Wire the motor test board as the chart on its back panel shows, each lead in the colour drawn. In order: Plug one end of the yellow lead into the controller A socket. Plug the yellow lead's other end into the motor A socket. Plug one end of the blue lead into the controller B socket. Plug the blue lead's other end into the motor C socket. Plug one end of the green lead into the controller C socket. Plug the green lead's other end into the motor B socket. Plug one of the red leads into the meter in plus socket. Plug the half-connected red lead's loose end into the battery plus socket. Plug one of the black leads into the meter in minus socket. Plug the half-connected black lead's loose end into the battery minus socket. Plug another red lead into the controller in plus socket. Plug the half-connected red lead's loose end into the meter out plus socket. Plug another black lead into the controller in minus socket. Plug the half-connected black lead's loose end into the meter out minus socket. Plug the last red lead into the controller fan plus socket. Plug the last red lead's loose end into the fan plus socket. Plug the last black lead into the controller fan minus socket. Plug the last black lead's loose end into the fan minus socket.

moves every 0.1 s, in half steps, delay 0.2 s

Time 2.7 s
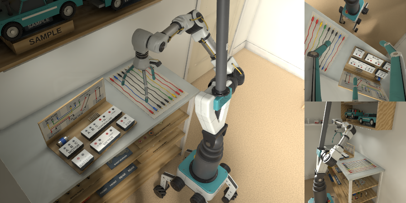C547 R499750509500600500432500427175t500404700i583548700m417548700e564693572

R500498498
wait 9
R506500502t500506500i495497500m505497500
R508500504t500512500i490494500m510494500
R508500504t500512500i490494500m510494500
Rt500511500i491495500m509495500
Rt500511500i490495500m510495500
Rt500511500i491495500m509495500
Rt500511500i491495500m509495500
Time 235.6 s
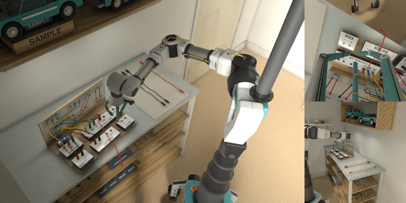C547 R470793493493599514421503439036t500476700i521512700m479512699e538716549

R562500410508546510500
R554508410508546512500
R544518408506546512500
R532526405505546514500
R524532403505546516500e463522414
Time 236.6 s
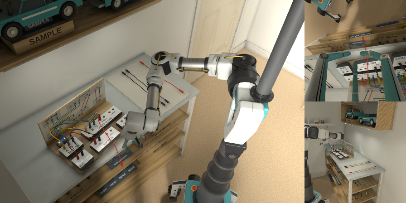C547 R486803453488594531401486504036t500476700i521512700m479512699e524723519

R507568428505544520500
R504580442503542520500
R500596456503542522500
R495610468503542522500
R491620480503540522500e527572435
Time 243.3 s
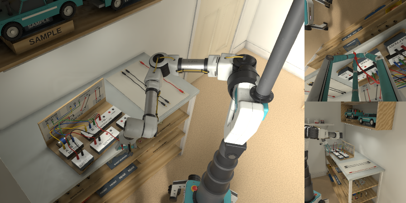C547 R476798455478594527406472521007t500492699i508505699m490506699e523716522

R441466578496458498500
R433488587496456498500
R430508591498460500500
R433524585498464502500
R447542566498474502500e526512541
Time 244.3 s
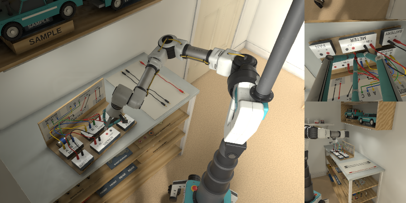C547 R455799481470595510406473477007t500492699i508505699m490506699e534714544

R500500498500500502500
hold
hold
Ri487496495m511494496
hold
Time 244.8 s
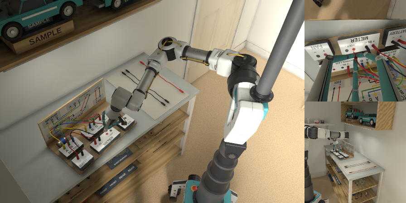C547 R454802482469595510407472477007t500492699i508505699m490506699e534715544

hold
hold
R506504492498500502500
R508510488496500504500
R508514490
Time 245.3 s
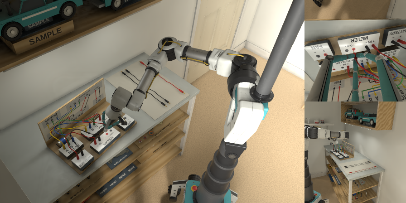C547 R454802482469595510407472477007t500492699i508505699m490506699e534715544

R502512496
R498510500
R496508500
R498506500
R500506498
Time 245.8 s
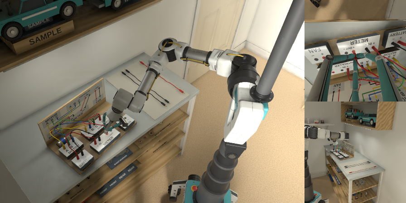C547 R455805481468594508407470478007t500492699i508505699m490506699e535717544

R502504498
hold
hold
hold
hold
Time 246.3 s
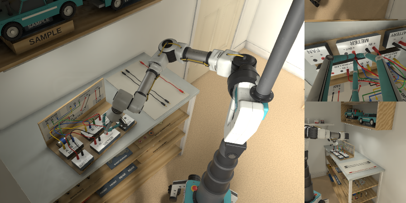C547 R454806481468594508407470478007t500492699i508505699m490506699e535718544

hold
R500500498
hold
hold
R502500498
hold
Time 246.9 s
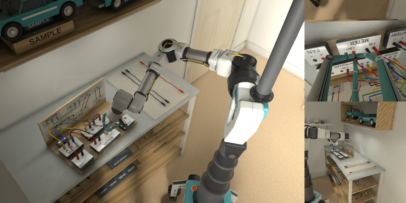C547 R454806481468594508407470478007t500492699i508505699m490506699e535718544

hold
R498500500496500488500t500509497i482492492m517491493
R496498502495500476500t500512496i478490490m521489491
R492496504491500468500t500514495i477489489m522488490
R494496502491500464500t500510496i481491491m519490492e475482465
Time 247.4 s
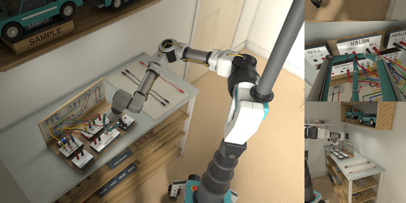C547 R454806482473596507406475478006t500492699i507505699m490506699e534717543

R494498502491500464500
R494500500491500464500
R498504498493500474500i481492492m518491493
R502510498t500512495i479490490m521490491
R506516498t500514495i476489489m523489490
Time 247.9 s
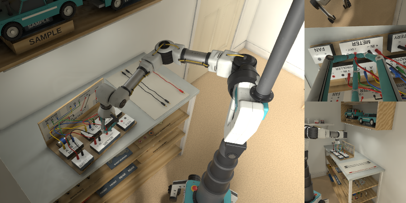C547 R454806482498600500402498479005t500492698i507504699m490506698e529715535

R506518500t500516494i474488488m525487489
R506520500i474488487
R506524500
R506526500
R506526500
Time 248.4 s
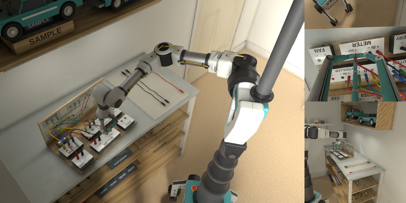C547 R454809482500600500402500479005t500493698i507504698m491506698e528717534

R506526500
Rt500518493i476486489m523486490
hold
hold
R504516500t500509497i488493496m512493496
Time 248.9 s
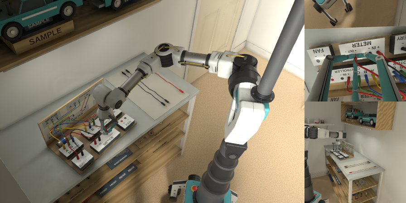C547 R454809482499600500402499479004t500494698i507504698m490506698e528717533

R504510500t500499500i499500500m500500501
R502504498500500500500i500501500m499500500
R502492496t500498500i501501500m499500500
R510466494t500498500i501501499m499500499e503480514
R524446493t500497500i502501499m499501499e507468524
R555436488t500497500i502501500m499501499e516462543
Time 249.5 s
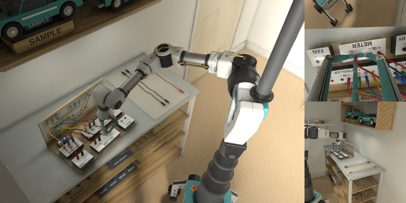C547 R455809481500600499402500479010t500491698i509505698m487508699e529717534

R585436483
R607436488498504498500t500497501i502501501m499500501
R614434498496508494500t500496501i502502501
R611434518492516490500t500496501i502502501m500499501
R607436536491522486500i502501501
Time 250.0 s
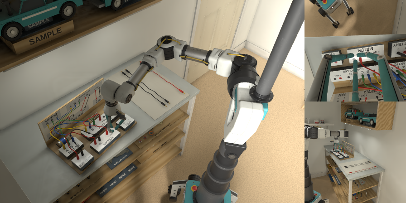C547 R469797479499600499402499480016t500487699i512506698m486509698e535710546

R600442556489528480500m500500501e567470581
R593448568487532477500t500499500i501501500e573472579
R583460577487534473500e575482573
R571474583487536473500e577496567
R557486588487536471500e572500557
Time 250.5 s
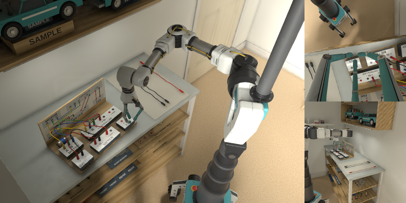C547 R491785489509599490400509498020t500484699i514508699m485508700e549704563

R546496592489536472500
R542502594489534472500
R542510596489534472500
R544518600491534470500
R546526604493534470500
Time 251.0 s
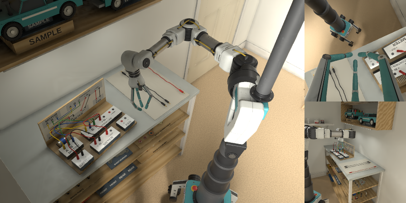C547 R504783507525594477407530522020t500483699i514509699m486508700e565705574

R548534606493532470500
R552544608493532470500e547510522
R552552608495530470500
R552558606497528470500
R552562604497526470500
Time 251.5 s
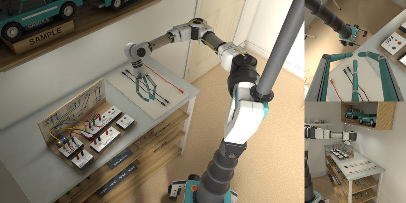C547 R515789529537585463424551540020t500483699i514509699m486508700e576707579

R552568600497524472500
R545578588499520476500
R535586567499516482500
R522578541500510488500
R513564519
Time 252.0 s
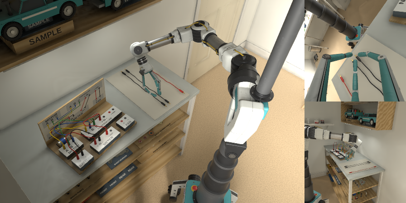C547 R526804550546575453445566551020t500483699i514509699m486508700e577714579

R506536504
R504516498502500500500
hold
hold
hold
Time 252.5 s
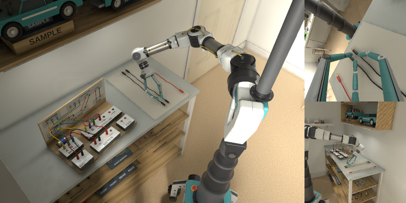C547 R528814554548573451449568552020t500483699i514509699m486508700e575718578

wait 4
R500496496
hold
hold
R512506488500502500500
R521518479500504500500
R529528473500506500500e516504505
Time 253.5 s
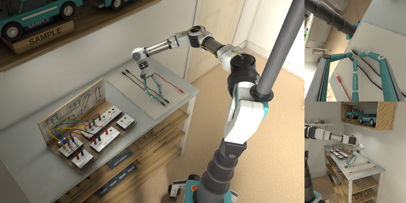C547 R528814554547573451449568553020t500483699i514509699m486508700e575718578

R531532471500506500500
R523528475
R519524481
R510514488
hold
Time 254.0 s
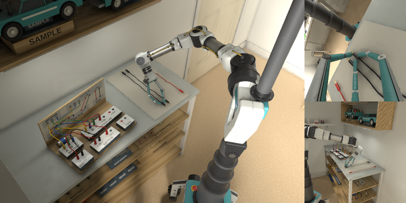C547 R533821549546573449451568554020t500483699i514509699m486508700e579719579

Ri501501501
Ri501502502m499503501
Rm499504501
Ri502503502
Rt500506500i482492493m519493493
hold
Ri484493493
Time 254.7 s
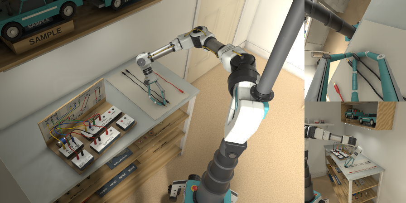C547 R533821548545573449451568554018t500483699i513506699m486506699e579720579

Ri485498495m514497495
Rt500503500
Rt500505500
hold
hold
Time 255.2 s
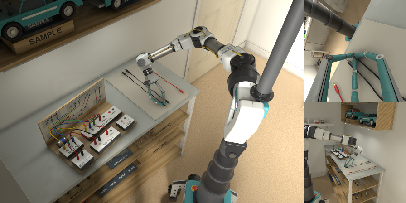C547 R533822548546573449451568554008t500488700i509502697m490503697e579720579

Rt500500498
hold
Rt500501497
Rt500502498
Rt500502499
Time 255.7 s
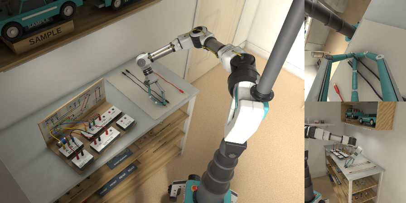C547 R533822548546573449451568554008t500488699i509503697m490503697e579720579

Rt500502502
R504494496
R513486486504500504500
R523476475510500508500t500499501
R538476461517500517500t500498500
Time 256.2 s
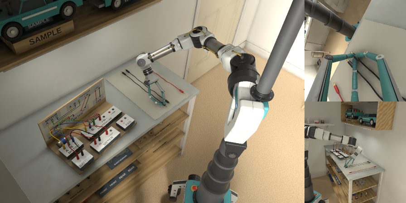C547 R533822548546573449451568554007t500490700i509503697m490503697e580719579

R546482452523500523500t500497500
R552490444529498527500
R552492440531498529500t500499499
R554494438531498531500t500501499
R554496438531498531500
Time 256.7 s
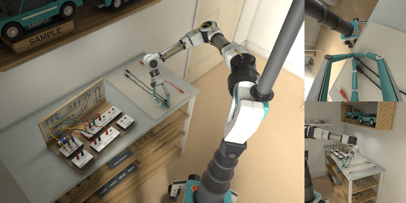C547 R541819541535586462442552563009t500487700i509503697m490503697e597713585

R550504442531498531500
R544514448529500529500
R534530459527500529500
R525546469525498527500
R517560479525498525500
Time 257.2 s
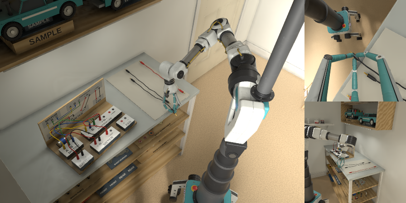C547 R550822531515598484433522571008t500488699i509503697m490503697e609712587

R513564480523498523500
R511558484521498521500
R511544486515498517500e490528494
R506526492512500510500e490514498
R502512496506500506500
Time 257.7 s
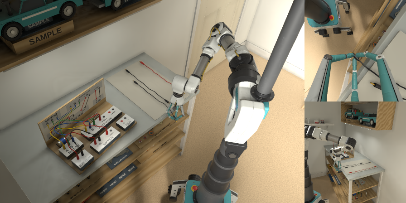C547 R552835527498600503431496572008t500488699i509503697m490503697e607719585

hold
hold
hold
hold
hold
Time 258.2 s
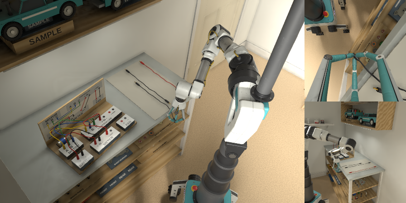C547 R552837527495600505431493572008t500488699i509503697m490503697e606720585

R502498500
R502500500
hold
hold
R500498498
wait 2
Ri493499498m507499498
R500496498502500498500i500500501m500500501
